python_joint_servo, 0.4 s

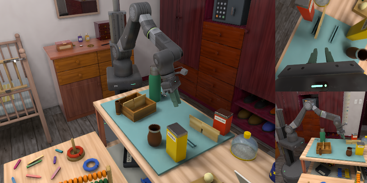R joints -19 52 55 10 52 -37, 747 204 919, 30 25 -92, 77 -64 7, 26. Torso joints 405. Camera 1601 -97 1468, -87 11 -47, 15 99 -4
arm.servo_j([-0.333, 0.902, 0.966, 0.183, 0.902, -0.649])
arm.gripper.move(0.026)
torso.move(0.405)

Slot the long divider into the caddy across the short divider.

arm.servo_j([-0.424, 1.013, 0.871, 0.064, 0.733, -0.162])
